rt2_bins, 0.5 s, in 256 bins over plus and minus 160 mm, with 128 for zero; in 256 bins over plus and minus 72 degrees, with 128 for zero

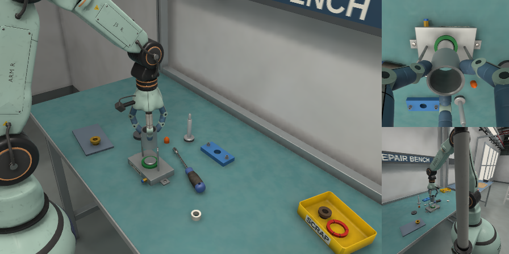R 362 -4 1012, 0 0 -100, 54 84 0, 41, tips 0 -28 146, 25 14 146, -25 14 146. Base. Camera -123 -710 1591, 57 61 -55, 74 -67 3

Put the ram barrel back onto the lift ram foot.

0 128 128 93 128 128 128 208 128 128 128 128 128 128 128 128 128 128 128 128
